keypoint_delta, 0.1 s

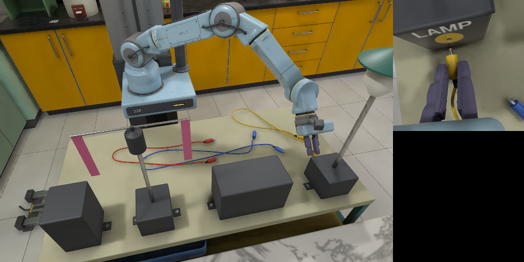R 348 584 525, 14 73 -67, -98 0 -21, 12. Base. Camera 631, -2 68 73, 100 3 0

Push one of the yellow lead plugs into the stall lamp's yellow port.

R501500498486500498510500503
